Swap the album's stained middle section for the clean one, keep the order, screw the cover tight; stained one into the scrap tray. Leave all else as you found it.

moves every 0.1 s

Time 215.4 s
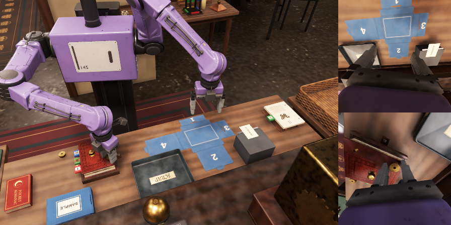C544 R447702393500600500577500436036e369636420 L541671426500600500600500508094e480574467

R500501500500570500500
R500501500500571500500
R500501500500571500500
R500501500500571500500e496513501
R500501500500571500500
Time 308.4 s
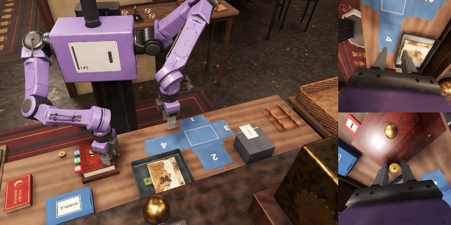C544 R447703392500600500526500597037e375671429 L505678416500600500534500406040e536587485

hold
R500496501500499499500
R500489501500498499500
R497481501500490500500
R492477502500477500500
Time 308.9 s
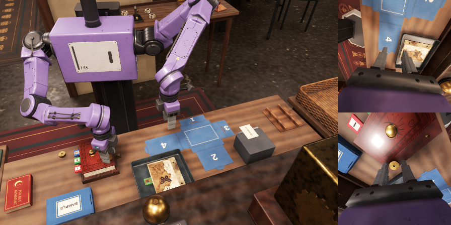C544 R447699393500600500521500598037e375670428 L505678416500600500534500406040e536587485

R482480505500463500500
R469487508500453500500
R459494511500448500500
R453499513500446500500
R451501514500445500500
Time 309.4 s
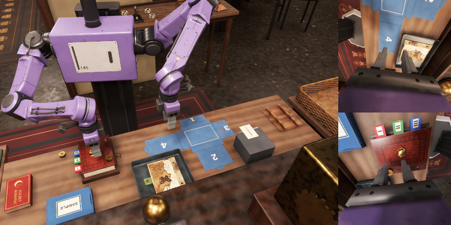C544 R434694396501600499459501591037e361664425 L505678416500600500534500406040e536588485

R451501514500445501500
R451501514500445501500
R451501515501445501500
R451501515501445501503e449487514
R451501514501445500500
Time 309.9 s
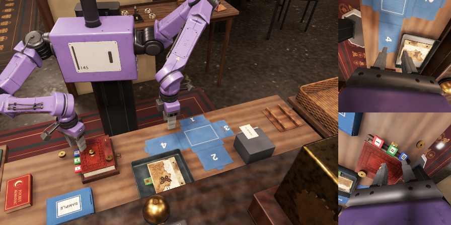C544 R415694401500600500408501539040e340660428 L505678416500600500534500406040e536587485

R451502514500445500500
R452503514500445500500
R456506513500445501500
R462511511500445501500
R470518509500447501500
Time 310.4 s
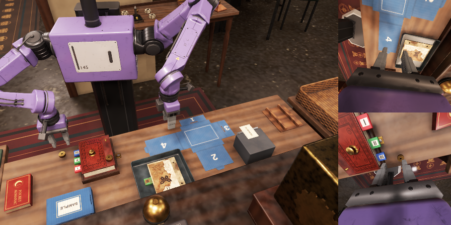C544 R398696406500600499406500466040e322654436 L505678416500600500534500406040e536587485

R479525506501449500500e481497515
R486527504501456500500e488501511
R493525502500466500500
R497518501500477500500
R499511501
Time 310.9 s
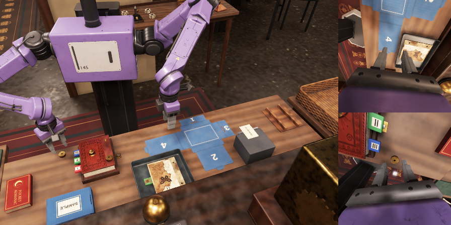C544 R393705407500600500435500424040e316654440 L505678416500600500534500406040e536587485

hold
R500503500
hold
hold
R500501500
R500503500500498500500
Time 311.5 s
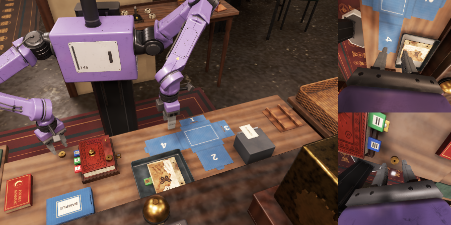C544 R393706407500600500437500423040e316654440 L505678416500600500534500406040e536587485

R500506500500495500500
R499511501500491500500
R499516501500487500500
R499520501500486500500
R499521501500487500500
